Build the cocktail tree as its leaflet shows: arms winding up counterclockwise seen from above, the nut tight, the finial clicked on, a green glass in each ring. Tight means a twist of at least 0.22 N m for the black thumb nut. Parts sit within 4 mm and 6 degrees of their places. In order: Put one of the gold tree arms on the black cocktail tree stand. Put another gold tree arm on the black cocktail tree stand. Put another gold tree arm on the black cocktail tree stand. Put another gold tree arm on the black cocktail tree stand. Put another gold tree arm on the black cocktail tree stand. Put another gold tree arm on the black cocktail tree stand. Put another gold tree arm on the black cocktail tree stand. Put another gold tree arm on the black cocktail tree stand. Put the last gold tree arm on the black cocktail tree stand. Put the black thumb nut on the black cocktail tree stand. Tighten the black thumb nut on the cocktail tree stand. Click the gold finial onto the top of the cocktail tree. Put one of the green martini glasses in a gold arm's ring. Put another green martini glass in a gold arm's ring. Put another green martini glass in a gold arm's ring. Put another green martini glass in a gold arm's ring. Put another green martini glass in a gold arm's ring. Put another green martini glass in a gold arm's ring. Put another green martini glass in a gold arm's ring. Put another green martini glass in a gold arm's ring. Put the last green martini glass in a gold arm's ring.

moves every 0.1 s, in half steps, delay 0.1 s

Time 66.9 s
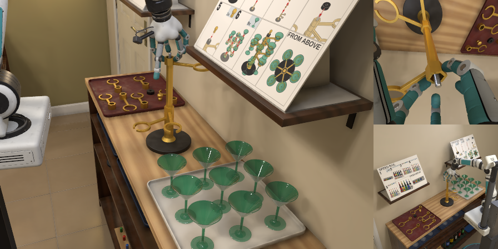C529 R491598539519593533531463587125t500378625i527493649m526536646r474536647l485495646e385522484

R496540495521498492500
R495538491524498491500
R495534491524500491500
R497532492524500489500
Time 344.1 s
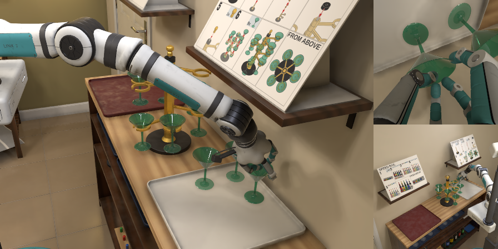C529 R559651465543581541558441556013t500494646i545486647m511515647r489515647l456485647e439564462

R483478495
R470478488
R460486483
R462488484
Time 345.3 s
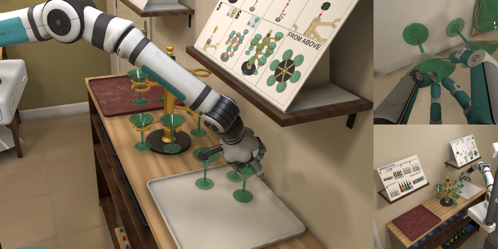C529 R550647461542581541559441556013t500494646i545485647m511515647r489515647l456485647e435550460

R481492501
R463484498
R439474497500498500500
R422470496500496500500
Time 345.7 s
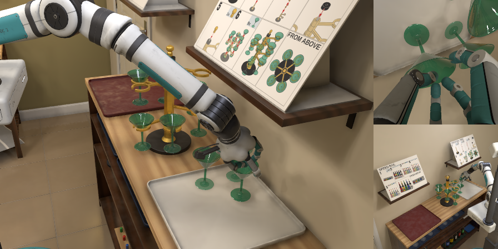C529 R546646461542581541559441556013t500494646i545485647m511515647r489515647l456485647e433545460

R412468498
R409468501501496502500
R408468506
R409470512498496501500
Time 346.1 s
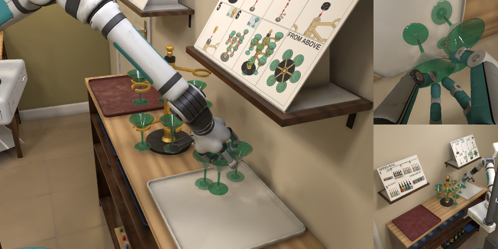C529 R528639461542581542557441557013t500494646i545485647m511515647r489515647l456485647e424528460

R412472521
R414472531
R419470540501498502500
R423466547501496502500
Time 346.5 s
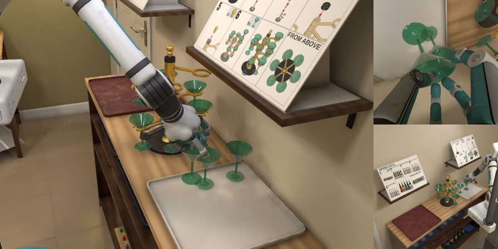C529 R509633465541581542556441558013t500494646i545485647m511515647r489515647l456485647e411513463

R427464552
R431460555
R436458557503498501500
R438458559503496501500
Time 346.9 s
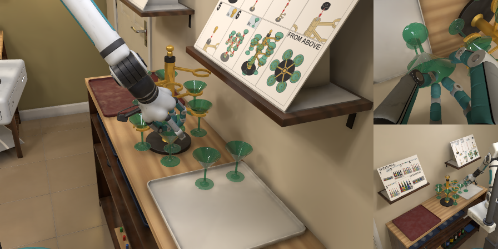C529 R493626477541581542556442559013t500494646i545485647m511515647r489515647l456485647e398502470

R438458557501494502500
R435458556499496503500
R433458556497494503500
R433458556495494504500
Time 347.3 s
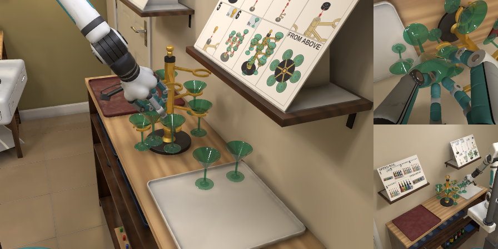C529 R479617489539581543555442560013t500494646i545485647m511515647r489515647l456485647e383495477

R434460552495494504500
R436462551496492506500
R439464548496492506500
R444466546495492504500
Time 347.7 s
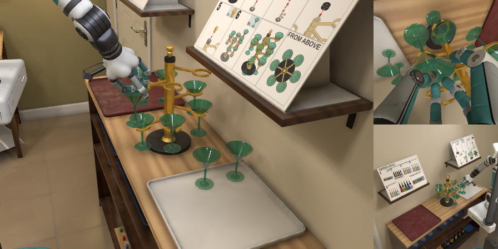C529 R465608502535584541553446565013t500494646i545485647m511515647r489515647l456485647e365490482

R459470545497494503500
R477476542497496503500
R499486532
R516494522501498502500
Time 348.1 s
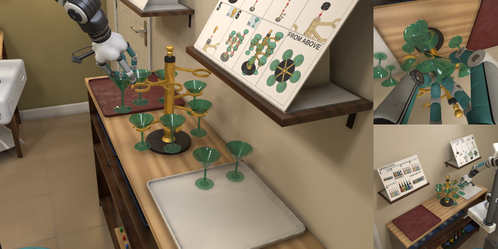C529 R456602512531586540552450569013t500494646i546485647m511515647r489515647l456485647e353489483

R516500509
R507500502
hold
hold
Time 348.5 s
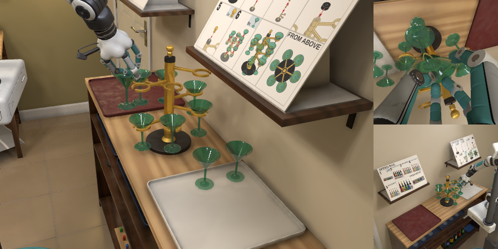C529 R459602515530587540552450569013t500494646i545485647m511515647r489515647l456485647e356489483

hold
hold
R501498496
R501500496
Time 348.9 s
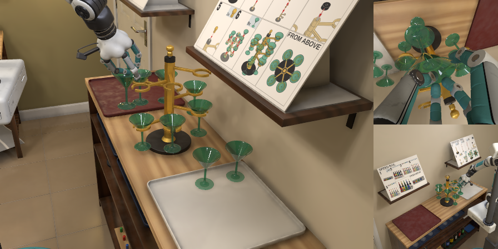C529 R458602515530587540552450569013t500494646i545485647m511515647r489515647l456485647e356489483

R501500496
hold
hold
hold
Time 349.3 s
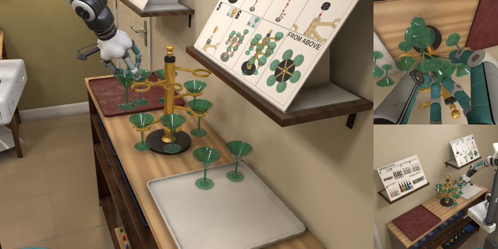C529 R459602515530587540552450569013t500494646i545485647m511515647r489515647l456485647e357489483

R510498509
R520498520
R528498524
R530500525
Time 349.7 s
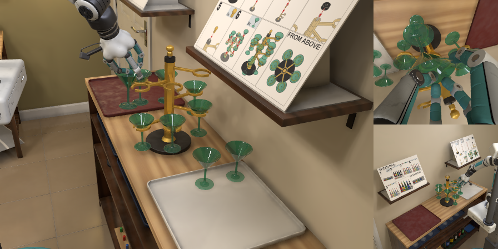C529 R461602517530587540552450569013t500494646i546485647m511515647r489515647l456485647e359490484

R530504525
R529510521
R517518511
R504522499
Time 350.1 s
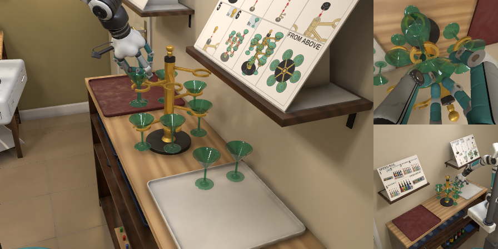C529 R468604523530587540552450570013t500494646i545485647m511515647r489515647l456485647e367490485

R496514495
hold
hold
hold
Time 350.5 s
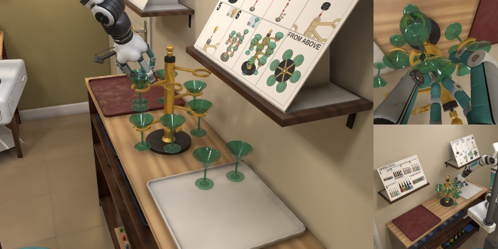C529 R468607523530587540552450569013t500494646i545485647m511515647r489515647l456485647e370491485

R499506498501500502500
R499512498
R499514498
R499512498
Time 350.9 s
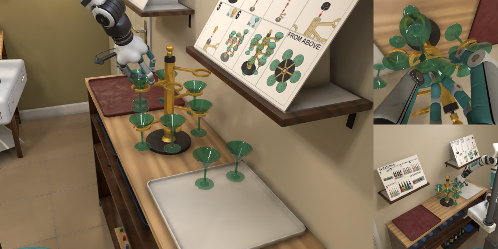C529 R469609523529587540552450569013t500494646i545485647m511515647r489515647l456485647e371491486

R499506498
hold
hold
Ri506498501l494498501
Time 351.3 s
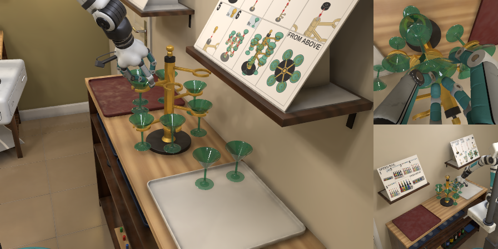C529 R469611523529587540552450569013t500494646i545485647m511515647r489515647l457485647e372491486

hold
Rl494498501
Ri505498500l495499500
Rl496499500
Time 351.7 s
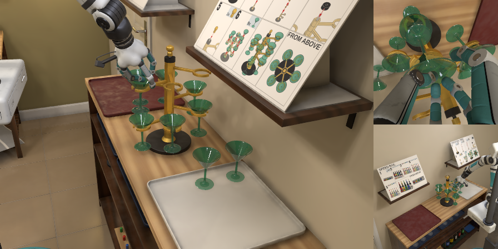C529 R469610523529587540552450569013t500494646i550484648m511515647r489515647l452484648e372491486

Ri503499500l496499500
Ri503499500l496499500
Ri503499499l497499499
Rl497499499
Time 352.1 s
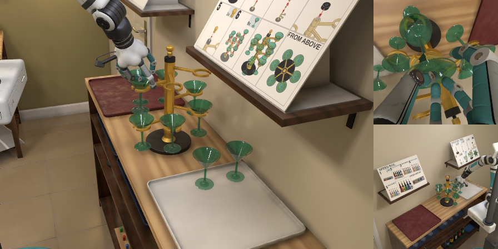C529 R469610523529587540552450569013t500494646i553482648m511515647r489515647l448483648e372491486

Ri503499499l497499499
Rt500501499i503499499l496499499
hold
Rt500499500i502500500
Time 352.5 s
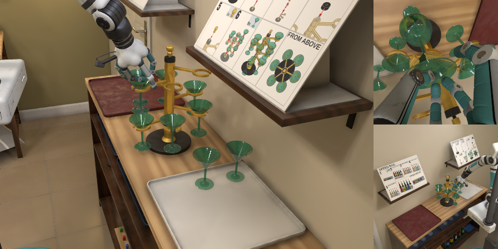C529 R469610523529587540552450569013t500494646i557481647m511515647r489515647l444481647e372491486

R495484493t500499501
R493470486
R498462465502504499500
R505462445504506499500
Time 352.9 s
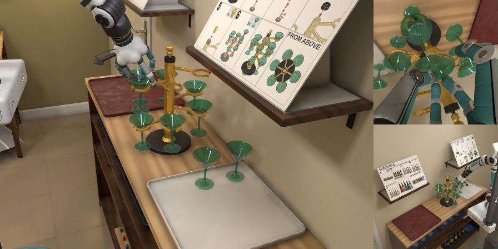C529 R468607522529587540552450569013t500494646i558481647m511515647r489515647l442481646e370491485

R527470428505512496500
R547482419507516495500
R555500416507518495500
R555516416504520494500
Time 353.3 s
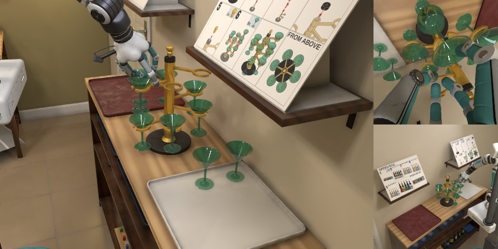C529 R474601508535584541557446563013t500494646i559481647m511515647r489515647l442481646e368491483

R552532420504520494500
R549544423504520494500
R548554427502520495500
R549556429500518494500
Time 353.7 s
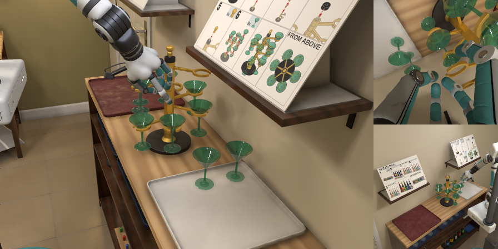C529 R486608490543581539563442551013t500494646i559481647m511515647r489515647l442481646e380493479

R547558430500518494500
R545558430500520494500
R546558432498520494500
R546558432499520496500
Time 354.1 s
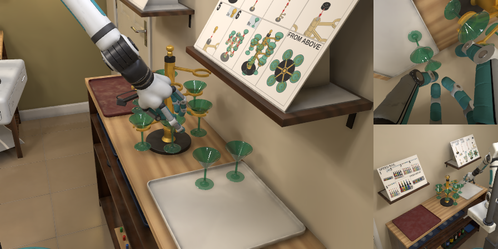C529 R496619476551579534567439543013t500494646i559481647m511515647r489515647l442481646e394500472

R543554436499520496500
R538548440499518496500
R529536456499514496500
R519524472499510496500
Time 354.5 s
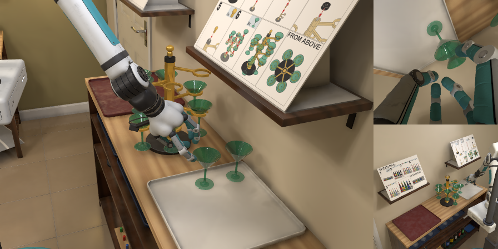C529 R507633460557578525571438533013t500494646i559481647m511515647r489515647l442481646e406508466

R508510487
hold
R498496501
hold
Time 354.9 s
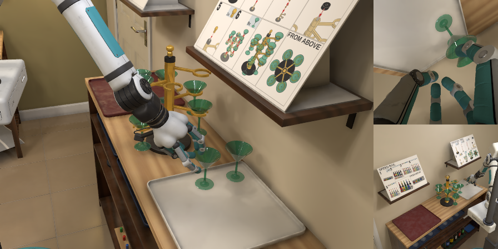C529 R510637455559577522571437530013t500494646i559481647m511515647r489515647l442481646e409511464

B500501500
B497507500
B492518500
B486530501
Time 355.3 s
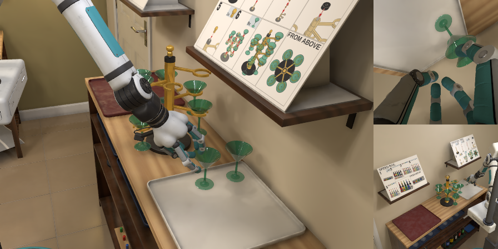C529 R509637456559577522571437530013t500494646i559481647m511515647r489515647l442481646e408511465

B482539501
B481543500
B482542500
B484536501
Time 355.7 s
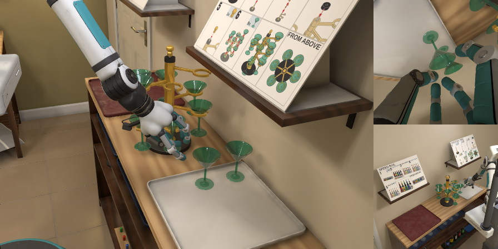C529 R498636471560577522571437530013t500494646i559481647m511515647r489515647l442481646e397511479

B488526501
B494513500
hold
hold
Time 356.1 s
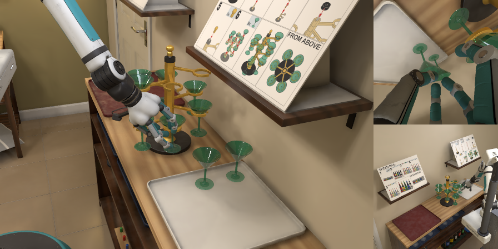C529 R490636482560577522571437530013t500494646i559481647m511515647r489515647l442481646e390511489

hold
hold
hold
hold
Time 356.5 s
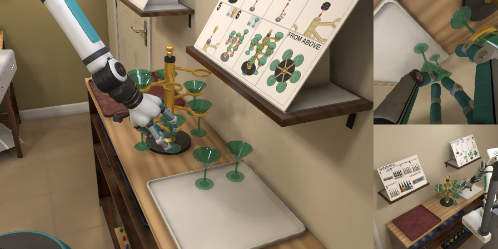C529 R491636481559577522571437530013t500494646i559481647m511515647r489515647l442481646e390511489

hold
R501500497
R513504495501504497500
R529508492503508497500
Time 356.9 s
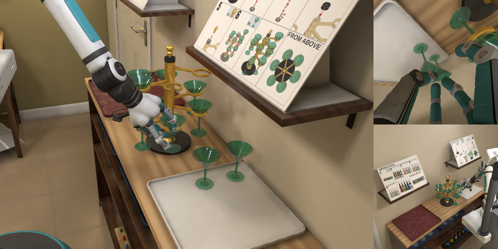C529 R491636481559577522571437530013t500494646i559481647m511515647r489515647l442481646e390511489

R552516485504512494500
R572522480505516492500
R575524483505516492500
R567518486504514492500
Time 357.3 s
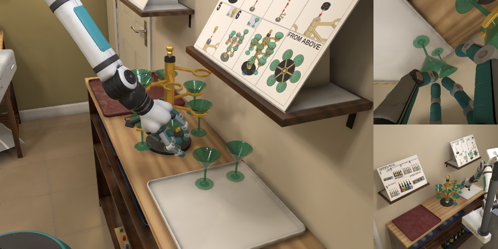C529 R502640478564574519571433522013t500494646i559481647m511515647r489515647l442481646e397518487

R553510494
R536506504
R517502505
hold
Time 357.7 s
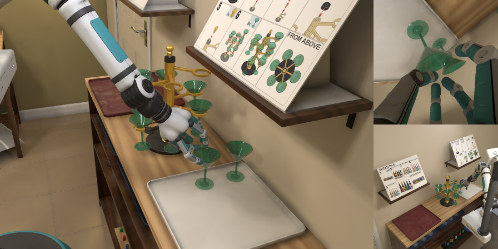C529 R515644476567572516570431517013t500494646i559481647m511515647r489515647l442481646e404526487

hold
R498496501
hold
R501500502t500501499
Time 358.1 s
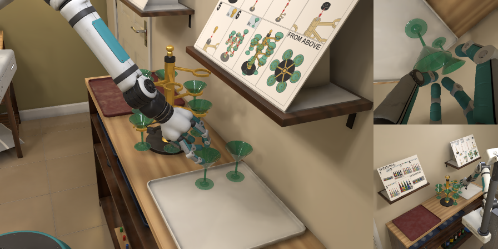C529 R515644476568572516570431517013t500494646i559481647m511515647r489515647l442481646e404526487

R510506503499500503500
R522514507498500507500
R527520509498500511500t500499501
R525522510498500513500t500499501
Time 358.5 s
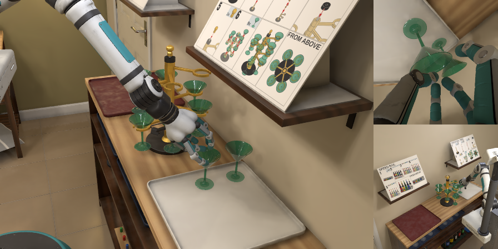C529 R519646477565575515573433517012t500495645i559481647m511515647r489515647l442481646e406529488

R520518508498500513500
R512516504496500512500
R505510502t500501499
Rt500500499
